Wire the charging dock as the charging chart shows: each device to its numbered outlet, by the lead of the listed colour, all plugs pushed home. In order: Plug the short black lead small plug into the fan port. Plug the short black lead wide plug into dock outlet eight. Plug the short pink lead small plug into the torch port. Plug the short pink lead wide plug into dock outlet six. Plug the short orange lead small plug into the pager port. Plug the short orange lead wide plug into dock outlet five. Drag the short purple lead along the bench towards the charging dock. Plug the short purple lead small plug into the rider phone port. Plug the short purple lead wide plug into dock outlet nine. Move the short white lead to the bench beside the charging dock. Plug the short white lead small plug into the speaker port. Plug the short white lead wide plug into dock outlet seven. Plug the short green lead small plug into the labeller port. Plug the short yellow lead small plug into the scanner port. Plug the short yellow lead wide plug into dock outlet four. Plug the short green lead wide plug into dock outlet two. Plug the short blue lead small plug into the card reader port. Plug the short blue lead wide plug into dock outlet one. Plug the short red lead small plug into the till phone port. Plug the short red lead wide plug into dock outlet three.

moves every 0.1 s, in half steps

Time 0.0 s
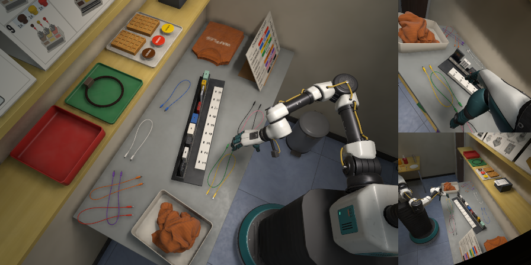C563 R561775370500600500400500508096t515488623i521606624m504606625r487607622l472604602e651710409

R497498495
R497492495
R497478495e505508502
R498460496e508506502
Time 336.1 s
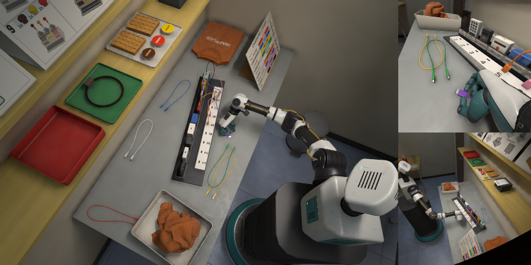C563 R551839420519589459409500458005t518532606i518560608m506543574r490540566l478539559e624777406

Rt500502499i500497499m500501499
Rt500505497i500495497m500500497r500500497l501500497
Rt500505498
Rm500500497r500500497
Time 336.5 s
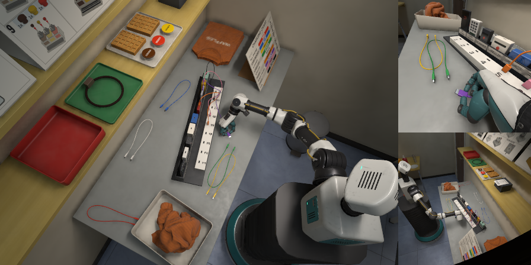C563 R551839420519589459409500458004t518533606i518560608m506543572r490540563l479539557e624777406

R502500499500500500500m500500497r500500497l501501498
Rm500500497l501501498
Rm500500497r500500497l500500498
R502498499i501494498m500500497r500501497l500500498
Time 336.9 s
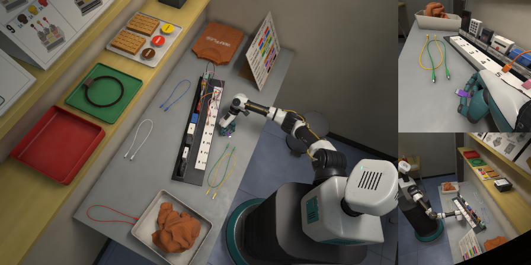C563 R551839420519589459409500458004t518533606i518560608m506543568r490540560l479540555e624777406

hold
Rm500500497r500501497l500501498
hold
hold
Rt500505498m500501498r500501499l500501499
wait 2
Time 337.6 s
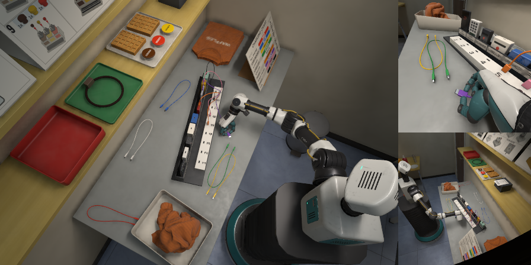C563 R551839420519589459409500458005t518533606i518559608m506544563r490542557l478541552e624777406

R501490497m500501499r500501499
R502484496
R502478496t500504498
R502478496t500503499i501496498m500500501r500500501
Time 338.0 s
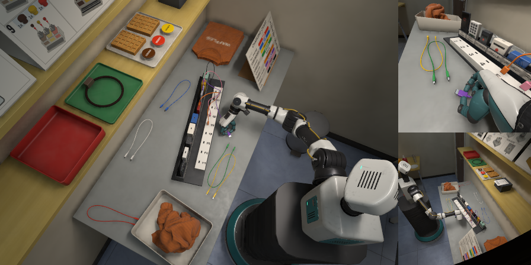C563 R551836420519589459409500458005t518533606i518559608m506545563r490543556l478542551e625776407

R501476497m500499503r500500502l501499502
R501476497m500499504r500499503
Rl501499502
hold
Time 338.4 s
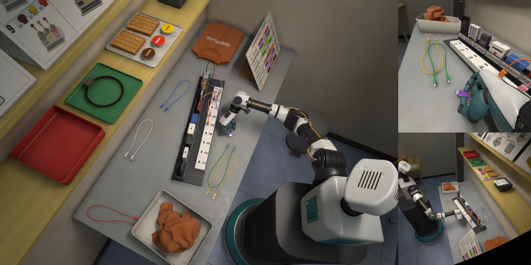C563 R551833420519589459409500458005t518533607i518559608m506544567r490541559l479540554e627774408

hold
R502476496504486509500m500500501r500500501l500500501
R502454496507472522500t501504498i501495497m500500499r499500500l500501500
R501434497514462531500i501494497r499501499l500501499
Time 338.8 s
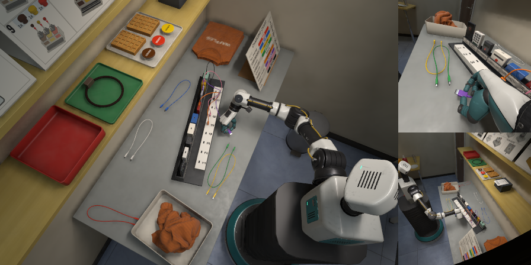C563 R551828420516592464415494447005t518533607i518559608m506544567r490541559l478541554e628771410

R499426496515456536500m500500498r500501498
R497422492517454539500t500505498m500500498r500501498l500500498
R494422492518454541500
R490428492521456541500t500506497i501493497m500501498r500501498
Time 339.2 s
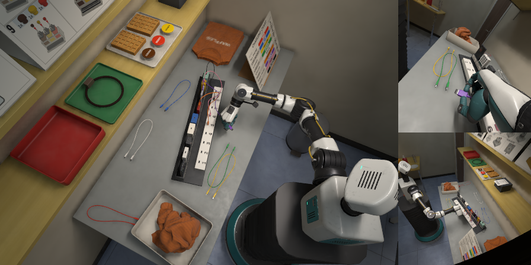C563 R549814420499598479439482423005t518533607i518559608m506544564r490543557l478541552e631760415

R484432494521458541500t500507497i501492496l500501499
R478442493522462543500t500508496
R470452491523466547500t500509496i502490495
R462464490525470551500t501510495i502490494
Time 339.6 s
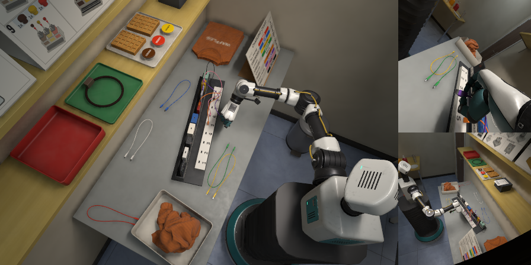C563 R543804419472596491467482407005t518533607i518559609m506545563r490543556l478542551e633750418

R454474490524474554500
R447486490526480555500
R443498491524488556500t500509496i502490495
R438508491525494558500t500510495
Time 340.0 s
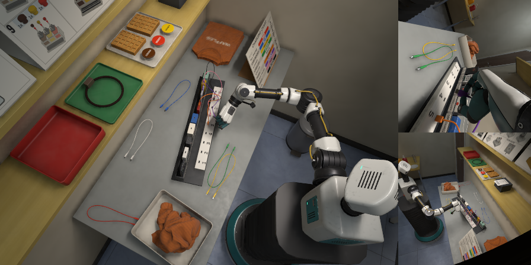C563 R531801418439580501484489402005t518533607i518559608m506545563r490543556l478542551e634747418

R438514491523500559500
R444518489520504554500i502490494
R453520491518510548500
R463520492514512539500
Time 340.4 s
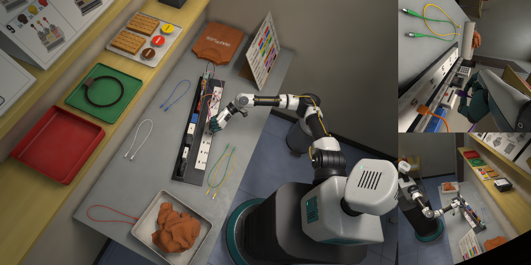C563 R519804417416553513483498401005t518533607i518559609m506545563r490543556l478542551e636754417

R473516492510512529500
R484508494507508517500t501508496i502491495m500500499
Rt500505498i501494497
Rt500504498
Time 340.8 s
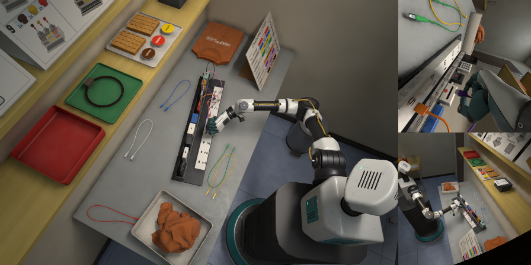C563 R516806417412543519479499402005t518533607i518559609m506545562r490543556l478542551e636759415

Rm500500501
hold
hold
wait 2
R501518497501496502500
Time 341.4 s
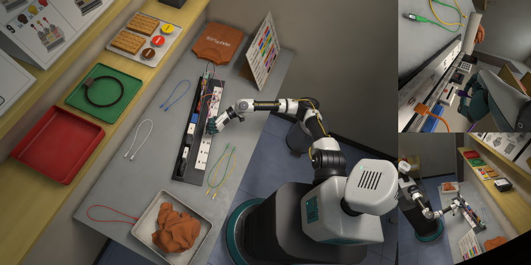C563 R516806417412543519479499402005t518533607i518559609m506545563r490543556l478542551e636759415

R501538497503490501500
R499552496504486499500
R498550497504488499500
R499544496503490501500
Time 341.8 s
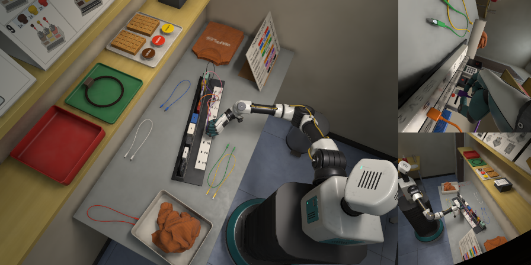C563 R516815417411543513486501401005t518533607i518559609m506545563r490543556l478542551e633770410

R499536496502492499500
R501518497
hold
hold
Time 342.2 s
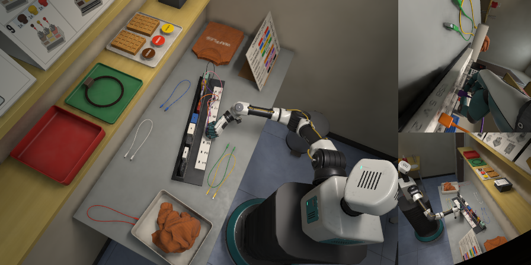C563 R516820416410543510490502401005t518533607i518559609m506545563r490543556l478542551e631775407

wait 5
R502496499
hold
hold
hold
R501500497501496502500
R503504498501494504500
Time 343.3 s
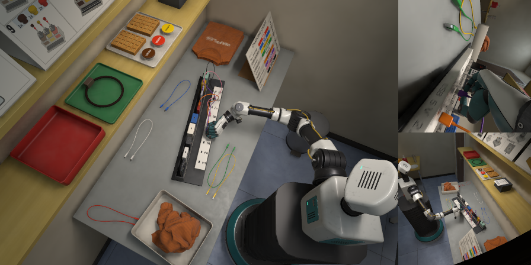C563 R516820417410543510491502400005t518533607i518559609m506545563r490543556l478542551e631775407

R502506496501494504500
R501504497
R498500497
R496500498
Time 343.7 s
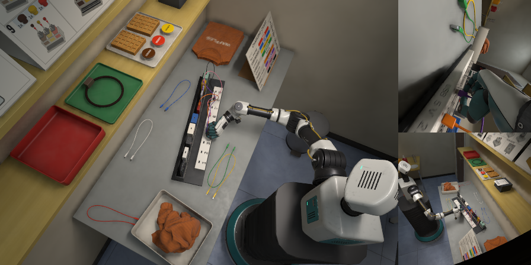C563 R516822416409541507493502400005t518533607i518559609m506545563r490543556l478542551e630776407

hold
R499502498
R502504499
R503506498t499505498
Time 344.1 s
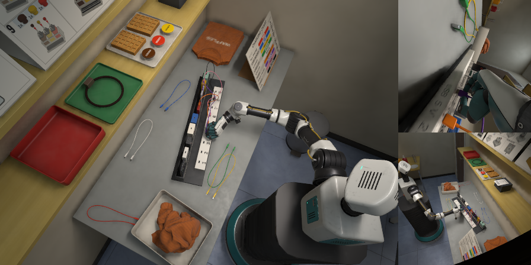C563 R515822416409541507493502400005t517533606i518559609m506545563r490543556l478542551e629777406

Rt500506497i502493496
Ri502492496
Rt502508496i502491495m500500499
Ri501490494
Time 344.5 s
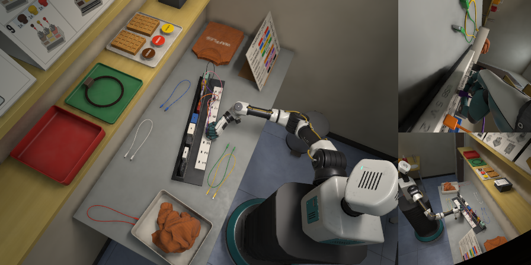C563 R516823416409541507493502400005t516533606i519559609m506545563r490543556l478542551e629777406

Rt502510496i502489494
Ri502489494
hold
hold
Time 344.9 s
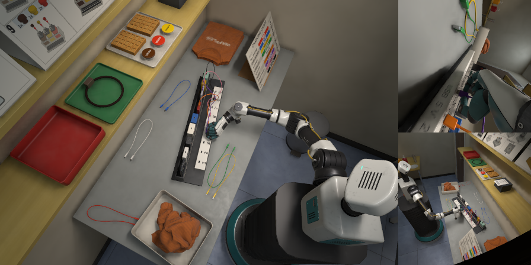C563 R516823416409541507493502400005t516533607i519559609m506545563r490543556l478542551e629777406

R502500499497500507500t502510495
R503500501495502513500
R504504499492512513500
R502506499493520505500
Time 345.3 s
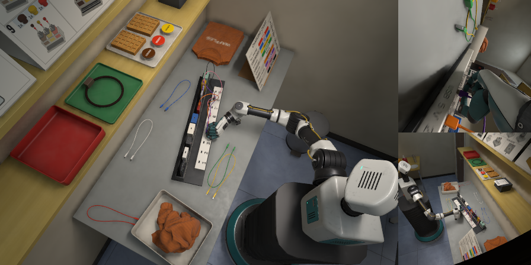C563 R516823417407535508490498400005t516533607i519559608m506545563r490543556l478542551e630777406

R502508499496508501500
R500508500498488501500
R499508503498474501500
R498508501498474501500
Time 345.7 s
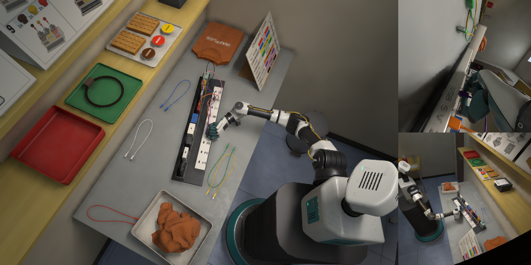C563 R516823417406535505494496400005t516533607i519559609m506545562r490543556l478542551e628779405

R500508500497494499500
R501510497497514499500
R502510499498518497500
R502510499495510496500
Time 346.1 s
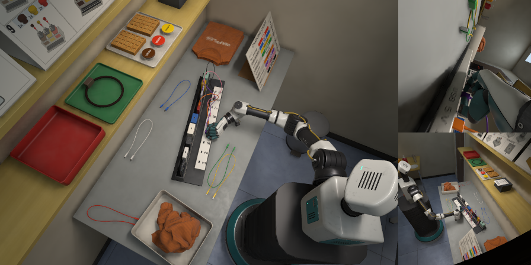C563 R516825417407535506492494401005t516533606i519559609m506545562r490543556l478542551e628779405

hold
hold
hold
hold
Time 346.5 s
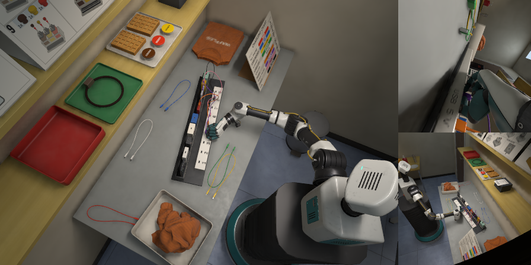C563 R516826417407536506490492401004t516533606i519559609m506545562r490543556l478542551e628780404

Rt503510495
hold
hold
R498500501t502505498i500494497
R498498501t499500500i500499500
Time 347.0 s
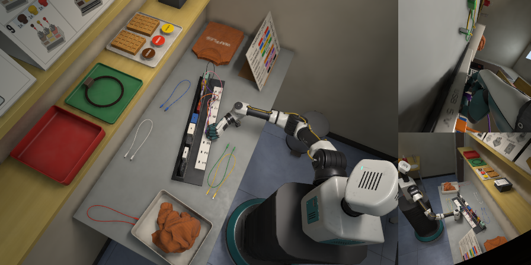C563 R516826417407536506490492401005t516533606i519560609m506545562r490543556l478542551e628780404

Rt500498500i500502500
R498494501t499495500i500504500
R500492500t500493500i499509499m500499503r500499502l500499501
R499488498t501495500m500499506r500500504l501498505
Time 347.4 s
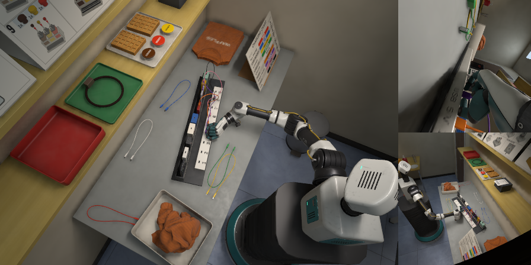C563 R516825417407536506490492401013t516528606i519566608m506544564r490543557l478542552e628779405

Rt501498500r500499505l500499503
Ri499500500m500500506r500499503l501498505
Rm500500506r500497504l501499504
Rr500498504
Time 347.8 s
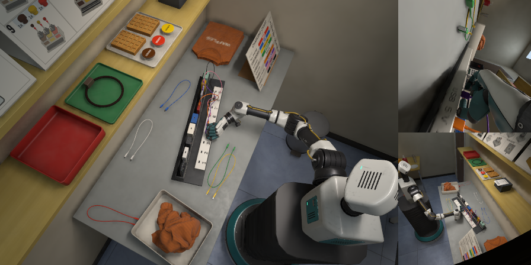C563 R516825417407536506490492401014t517527606i517568608m506544572r490540562l479539558e628779405

Rm500500503
R515486497501496497500r500500502l500500501
R538466496499490496500r500500502l500500501
R558438492498484497500
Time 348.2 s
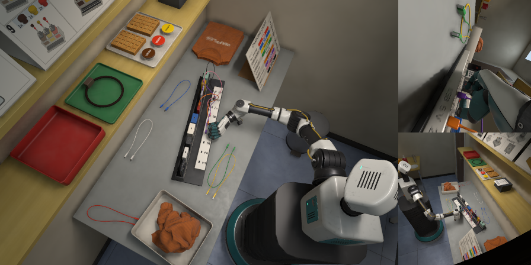C563 R520821417408538503494492401014t517527606i517568608m506544574r490540566l479539559e631776407

R562416484493480497500
R549408476493478497500
R532412473493480497500
R518432476494486499500
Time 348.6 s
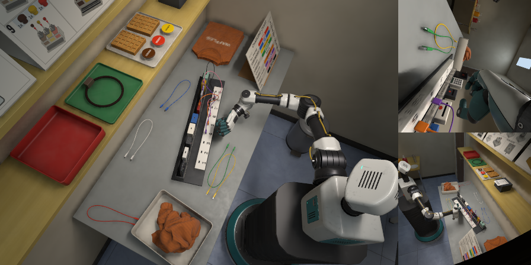C563 R529805412409540489507488401014t517527606i517568608m506544574r490540566l479539559e637756416

R507462486
hold
hold
R502498499
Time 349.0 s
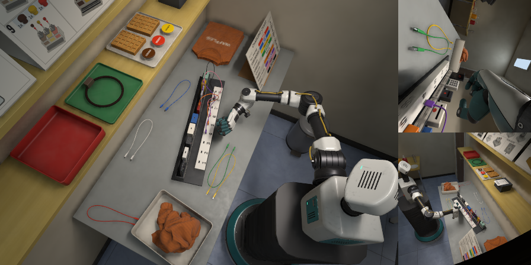C563 R530802411409540487508486401014t517527606i517568608m506544574r490540566l479539559e637751417

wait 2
Rt501499501i500501502
Rt501494509i498508510
Rt500480517i497523517
Rt499469516i498531513
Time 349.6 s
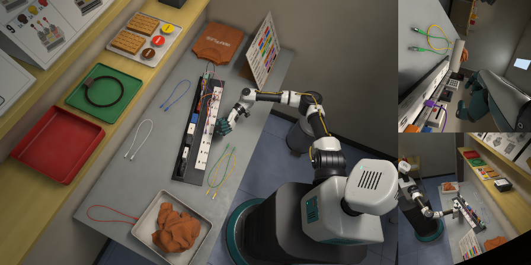C563 R530802411409540487508486401026t518520615i515577619m506544574r490540566l479539559e637751417

Rt500468508i500525506
Rt499480501i501514500
Rt498491499i501507499
Rt498497499
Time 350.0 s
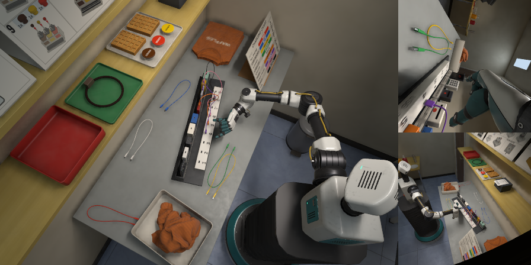C563 R530802411409540487508486401070t516489624i515604624m506544574r490540566l479539559e637751417

hold
hold
R498500497511492485500t500516501i500489501
R495504496524488471500i500483502
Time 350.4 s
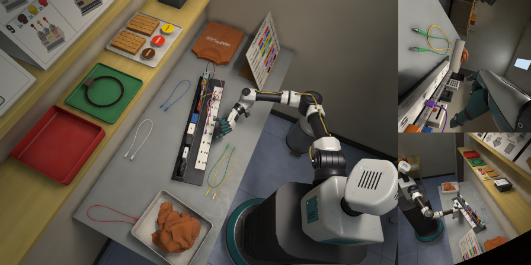C563 R530803411411543486510488401068t515491624i516603624m506544574r490540566l479539559e637751417

R488504493532488461500t500514501i500484501
R484506491536494456500t500511500i500487500
R480502489537504455500t499513500i499488500
R479500490540516459500t500513500i500488500
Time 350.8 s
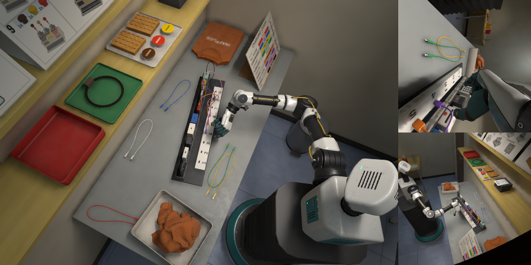C563 R527805410427568495514508401039t515510625i515583625m506544574r490540566l479539559e632759415

R479500490537530462500t500511500i500488500
R476502490534544467500t500509500i500488500
R477502487527556476500t500509500i500495500
R479504487520564484500t500508500i500495500
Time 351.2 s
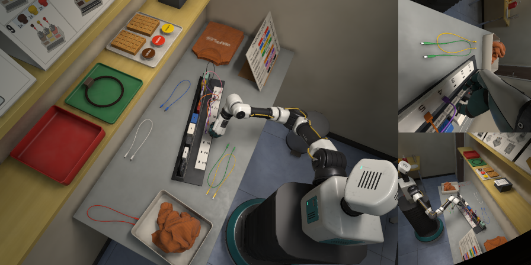C563 R524806410447580528493528404020t515522625i515570626m506544574r490540566l479539559e624774408

R483506490514568493500t500503500i500497500
R484506491507570500500t500501499
R484506491503570505500t501507498i501491498m500500499r500500499l500500499
R484504491500568510500t500504499i500496499m500499500l500499500
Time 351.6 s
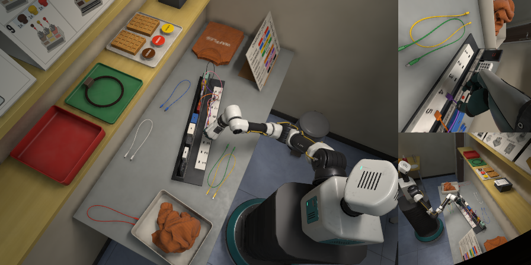C563 R521807409468579552451534420013t515527624i516566625m506544574r490540566l479539559e617789395

R487504492498568511500t501510498i501491498m500500498r500501498l500500498
R487504495497566514500t499497501i499504501m500500501r500500501l500500501
R487506495497568517500
R489508495496566519500
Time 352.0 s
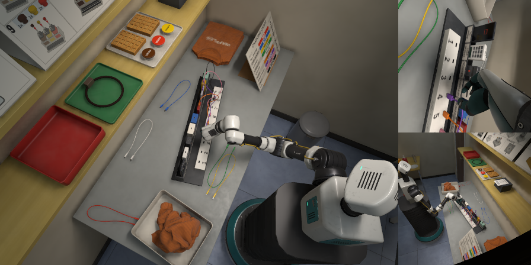C563 R518809409488579561417526450009t515530624i516564625m506544574r490540566l478539559e610799380

R491508497499566520500
R491510497502566521500
R489512495505562521500
R492514496508556519500
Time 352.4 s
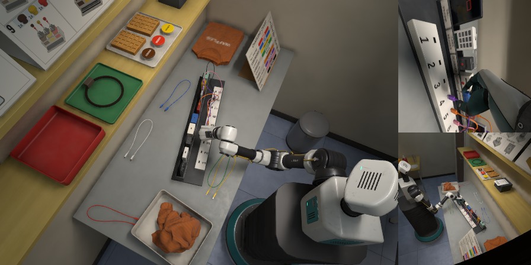C563 R517810408504579562401512491013t515527624i515566625m506544574r490540566l478539560e604805364

R493512497511548517500
R493510497513540515500
R495506496511528509500
hold
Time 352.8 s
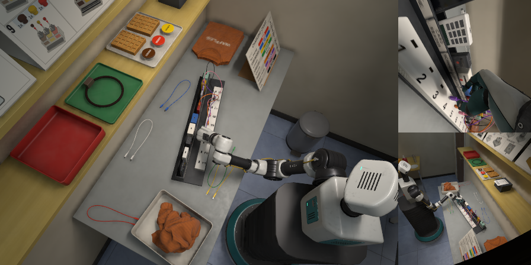C563 R515813408514575564402501520013t515527624i515566625m506544574r490540566l478539560e601807353

hold
hold
R503498498501500502500
hold
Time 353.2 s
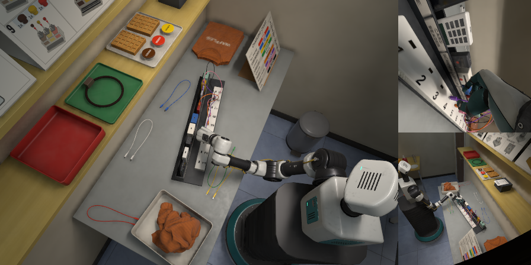C563 R515813408515575565402501522013t515527624i515566625m506544574r490540566l478539560e600807353

hold
hold
R503508512498498497500
R504520527494496495500
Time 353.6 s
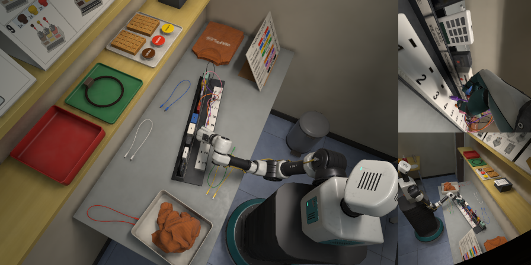C563 R516814410515575564402502521013t515527624i515566625m506544574r490540566l478539560e601807353

R505528533492494496500
R504528531493496497500
R507524524496498498500
R507518517
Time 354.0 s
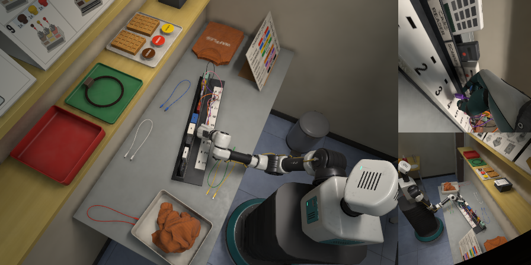C563 R516820416516577562402505519013t515527624i515566625m506544574r490540566l478539560e603806360

R505510507
R501502502
hold
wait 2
Rt500506500i500495500
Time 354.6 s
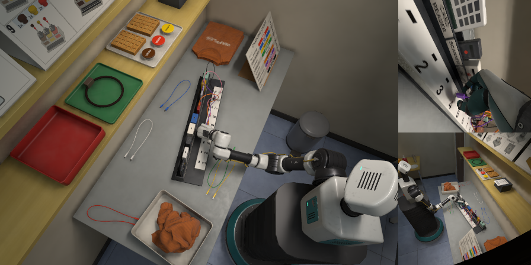C563 R517821417515577562402505519013t515527624i515566625m506544574r490540566l478539560e604806362

R502496496
hold
Rt500504500i500495500
Rt500504500i500495500
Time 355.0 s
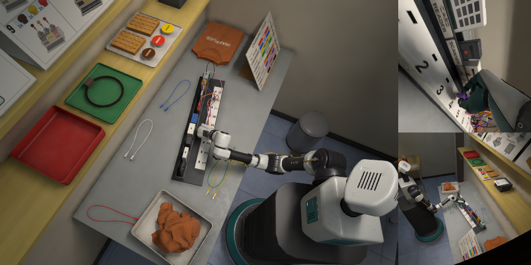C563 R517821416515577562402505519003t515534624i516560626m506544574r490540566l478539560e604806361

Rt500504500
Rt500504500i501495500
Rt500499500i501495500
Rt500499500
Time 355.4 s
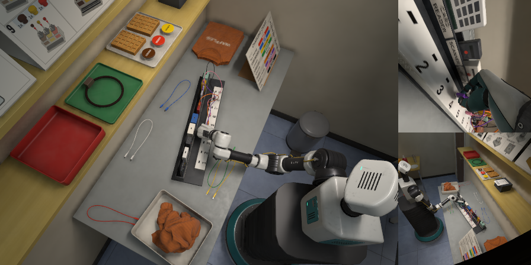C563 R517821416515577562402505519000t515535625i516556626m506544574r490540566l478539560e604806361

Rt501506498i501495498r500500499l501500499
Rt501514496i501491496m500500497r500500497l501500497
Rt502518494i502488494
Rm500500497r500500497
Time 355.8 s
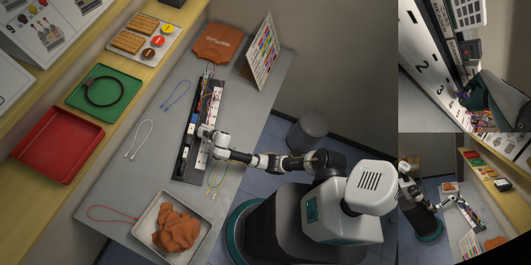C563 R517822416516577561402505519000t515537624i516555625m506544572r490540564l479539557e604806361

Rt502515495i503487495m500500497r500500497l501500497
Ri502486495m500500497
Rm500500497r500500497
Rm500500497r500500497l500500498
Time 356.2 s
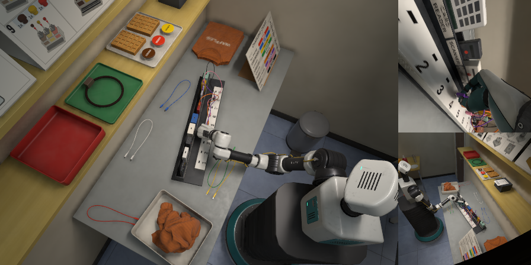C563 R517821416515577562402505519000t515537624i516555625m506544568r491540561l480539555e604806361

hold
Rm500500497r500501497l500500498
hold
Rm500500497r499501498l500501498
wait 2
Rm500501499r500502499l500501499
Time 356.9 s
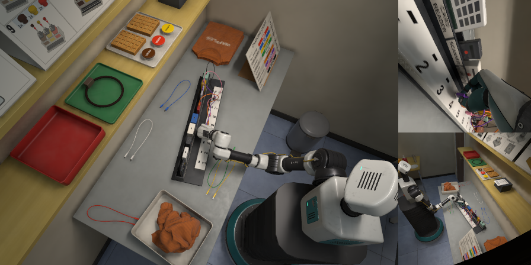C563 R517821416515577562402505519000t515537624i516555625m507545563r490541556l479541551e604806361

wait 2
R501494497
R501490497
R501486497
R501482497
